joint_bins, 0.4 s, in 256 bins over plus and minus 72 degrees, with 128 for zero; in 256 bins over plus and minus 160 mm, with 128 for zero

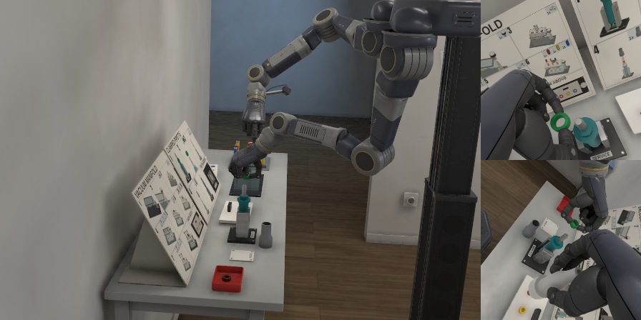R joints 57 92 -130 69 -27 58 71, 454 -319 276, 0 0 -100, 2 100 0, 16, tips 15 29 124, 24 60 126, 6 61 125, -11 43 56, -22 42 51. L joints -65 27 31 69 149 57 -129, 485 -132 204, 2 -24 -97, -100 -9 0, 12, tips 17 -24 106, 19 -58 108, 7 -44 67, -10 -42 60, -22 -41 54. Torso joints 805. Base. Camera 365 1765 831, 7 -96 -28, -100 -8 3

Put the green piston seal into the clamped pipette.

128 128 128 128 128 128 128 3 128 128 128 128 128 128 128 128 128 128 128 128 128 128 128 129 131 127 117 125 121 132 26 128 128 128 128 128 128 128 128 128 128 128 128 128 128 128 128 128 128 128
